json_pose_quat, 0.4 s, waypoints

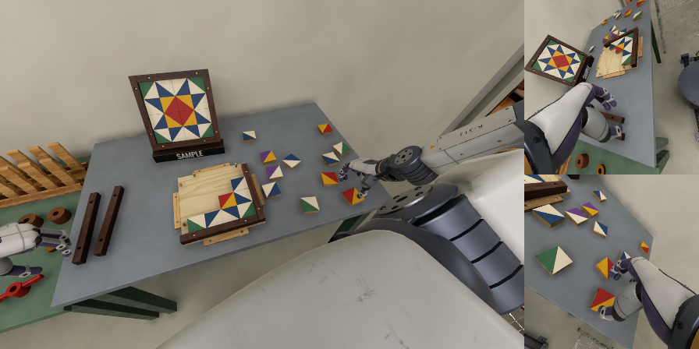R 259 -499 877, -4 2 -100, 98 -20 -5, 64, tips 15 7 124, 24 86 125, 7 86 125, -10 40 66, -22 39 59. L 479 270 961, 0 1 -100, -26 97 1, 38, tips 15 -20 125, 24 -74 125, 6 -73 125, -10 -40 66, -21 -39 59. Base. Head -35 52. Camera 111 -42 1433, 50 -35 -79, -57 -82 0
{"right": {"position": [0.259, -0.499, 0.877], "rotation": [0.021, -0.776, -0.631, 0.010], "gripper": 0.064, "thumb": [0.015, 0.007, 0.124], "index": [0.024, 0.086, 0.125], "middle": [0.007, 0.086, 0.125], "ring": [-0.010, 0.040, 0.066], "little": [-0.022, 0.039, 0.059]}, "left": {"position": [0.479, 0.270, 0.961], "rotation": [0.000, -0.129, 0.992, 0.003], "gripper": 0.038, "thumb": [0.015, -0.020, 0.125], "index": [0.024, -0.074, 0.125], "middle": [0.006, -0.073, 0.125], "ring": [-0.010, -0.040, 0.066], "little": [-0.021, -0.039, 0.059]}, "base": [0.000, 0.000, 0.000], "head": [-0.603, 0.915]}

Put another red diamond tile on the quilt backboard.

{"right": {"position": [0.244, -0.521, 0.843], "rotation": [-0.001, -0.768, -0.640, 0.001], "ring": [-0.010, 0.041, 0.066], "little": [-0.021, 0.039, 0.059]}, "left": {"position": [0.479, 0.271, 0.961], "little": [-0.021, -0.039, 0.060]}, "head": [-0.601, 0.916]}
